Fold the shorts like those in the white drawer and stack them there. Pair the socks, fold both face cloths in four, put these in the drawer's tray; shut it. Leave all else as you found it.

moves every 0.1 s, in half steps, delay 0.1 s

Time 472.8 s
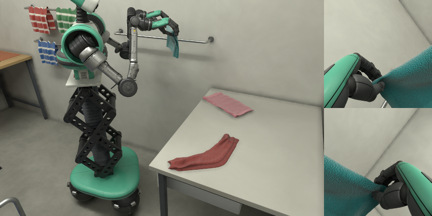C529 R516572583566574509574433511000t515543623i523558626m504558625r488552620l473553609e453627536 L508572642566574509426567490002t517458623i520440626m505442625r488451620l473446609e437621681

B517505421
B517506423
B516505426
B515505430
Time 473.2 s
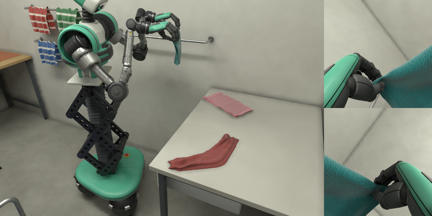C529 R515572553566574491574433491000t514543623i523557626m504558625r488552620l473553609e440627524 L523572612566574491426567510001t518458623i520440626m504443625r488451620l473446609e467621667

B514505435
B513505440
B512504445
B511503450
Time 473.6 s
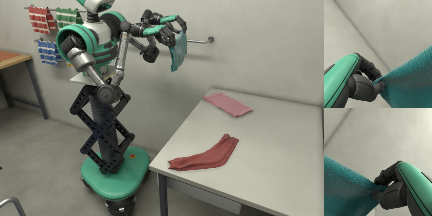C529 R510572535564574480571433478000t514543623i523557626m504558625r488552620l473553609e433627519 L528572592564575480429567522001t518458623i520440626m504443625r488451620l473446609e480621657

B510503456
B509503462
Rm501490496 B507503469
B505502475
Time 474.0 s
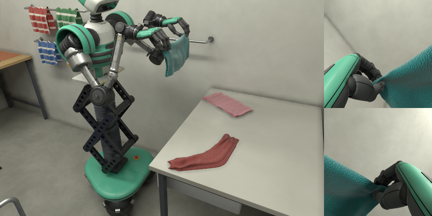C529 R504572519560574471567433468000t514543623i523557625m504558625r488552620l473553609e424627515 L530572573560575471433567533001t518458623i520440626m504443624r488451620l473446609e493621644

B503501482
Ri497483493 B502501489
B501500495
hold
